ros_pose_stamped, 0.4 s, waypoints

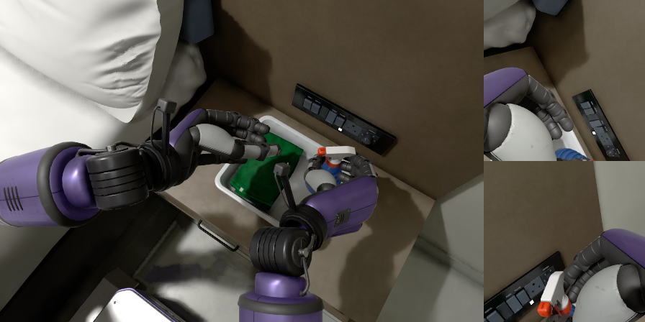R 880 -149 190, 64 42 -64, 55 -84 -1, 37, tips 26 51 217, 36 116 218, 7 114 219, -21 112 213, -48 116 191. L 787 -2 294, 57 -74 -36, -49 -66 57, 53, tips 26 -42 218, 36 -121 220, 7 -121 219, -21 -123 213, -49 -125 191. Camera 475 -160 1014, 31 22 -92, 56 -83 0
right_pose: {position: {x: 0.8804, y: -0.1490, z: 0.1899}, orientation: {x: -0.869, y: -0.257, z: -0.403, w: 0.124}}
right_gripper: {position: 0.0372}
right_thumb: {thumb_x: 0.0258, thumb_y: 0.0513, thumb_z: 0.2167}
right_index: {index_x: 0.0364, index_y: 0.1156, index_z: 0.2184}
right_middle: {middle_x: 0.0069, middle_y: 0.1139, middle_z: 0.2190}
right_ring: {ring_x: -0.0214, ring_y: 0.1125, ring_z: 0.2128}
right_little: {little_x: -0.0481, little_y: 0.1164, little_z: 0.1911}
left_pose: {position: {x: 0.7871, y: -0.0022, z: 0.2935}, orientation: {x: 0.819, y: -0.106, z: 0.398, w: 0.399}}
left_gripper: {position: 0.0529}
left_thumb: {thumb_x: 0.0265, thumb_y: -0.0421, thumb_z: 0.2177}
left_index: {index_x: 0.0364, index_y: -0.1210, index_z: 0.2195}
left_middle: {middle_x: 0.0070, middle_y: -0.1214, middle_z: 0.2190}
left_ring: {ring_x: -0.0215, ring_y: -0.1226, ring_z: 0.2126}
left_little: {little_x: -0.0486, little_y: -0.1253, little_z: 0.1912}

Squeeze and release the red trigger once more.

right_pose: {position: {x: 0.8802, y: -0.1491, z: 0.1907}, orientation: {x: -0.869, y: -0.258, z: -0.404, w: 0.124}}
right_gripper: {position: 0.0222}
right_thumb: {thumb_x: 0.0296, thumb_y: 0.0737, thumb_z: 0.2105}
right_index: {index_x: 0.0364, index_y: 0.1069, index_z: 0.2164}
right_middle: {middle_x: 0.0071, middle_y: 0.1051, middle_z: 0.2166}
right_ring: {ring_x: -0.0214, ring_y: 0.1120, ring_z: 0.2128}
right_little: {little_x: -0.0480, little_y: 0.1151, little_z: 0.1911}
left_pose: {position: {x: 0.7870, y: -0.0021, z: 0.2936}, orientation: {x: 0.819, y: -0.107, z: 0.398, w: 0.399}}
left_gripper: {position: 0.0531}
left_thumb: {thumb_x: 0.0268, thumb_y: -0.0421, thumb_z: 0.2177}
left_middle: {middle_x: 0.0071, middle_y: -0.1206, middle_z: 0.2194}
left_little: {little_x: -0.0486, little_y: -0.1255, little_z: 0.1912}
